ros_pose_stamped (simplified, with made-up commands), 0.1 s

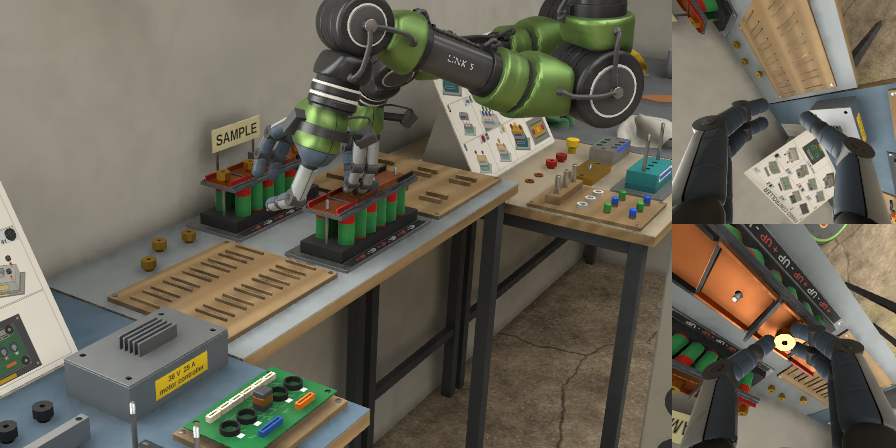R 435 132 960, 12 5 -99, -69 72 -5, 15, tips 0 -17 145, 12 15 147, -12 14 146. L 380 463 1062, 63 -11 -76, -57 60 -56, 34, tips 0 26 146, 12 -25 147, -12 -25 147. Base. Camera -235 1439 1463, 44 -82 -37, -88 -48 2
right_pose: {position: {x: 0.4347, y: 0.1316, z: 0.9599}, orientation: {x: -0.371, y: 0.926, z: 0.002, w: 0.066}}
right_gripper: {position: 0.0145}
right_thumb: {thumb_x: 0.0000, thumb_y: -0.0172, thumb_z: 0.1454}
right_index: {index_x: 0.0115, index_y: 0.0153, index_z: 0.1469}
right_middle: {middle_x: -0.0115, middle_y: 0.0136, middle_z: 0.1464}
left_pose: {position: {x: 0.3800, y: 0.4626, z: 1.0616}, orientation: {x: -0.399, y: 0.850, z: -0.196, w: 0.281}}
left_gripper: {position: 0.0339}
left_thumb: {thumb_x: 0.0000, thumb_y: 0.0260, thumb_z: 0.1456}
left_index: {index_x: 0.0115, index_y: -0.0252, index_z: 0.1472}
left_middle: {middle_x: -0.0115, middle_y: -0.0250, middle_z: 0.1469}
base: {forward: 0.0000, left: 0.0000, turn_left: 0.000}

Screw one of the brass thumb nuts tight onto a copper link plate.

right_pose: {position: {x: 0.4344, y: 0.1326, z: 0.9614}, orientation: {x: -0.312, y: 0.950, z: -0.003, w: 0.006}}
right_gripper: {position: 0.0160}
right_thumb: {thumb_x: 0.0000, thumb_y: -0.0188, thumb_z: 0.1454}
right_index: {index_x: 0.0115, index_y: 0.0168, index_z: 0.1469}
right_middle: {middle_x: -0.0115, middle_y: 0.0150, middle_z: 0.1464}
left_pose: {position: {x: 0.3803, y: 0.4623, z: 1.0618}, orientation: {x: -0.399, y: 0.851, z: -0.196, w: 0.281}}
left_gripper: {position: 0.0337}
left_index: {index_x: 0.0115, index_y: -0.0253, index_z: 0.1472}
left_middle: {middle_x: -0.0115, middle_y: -0.0251, middle_z: 0.1468}
base: {forward: -0.0001, left: -0.0001, turn_left: 0.000}
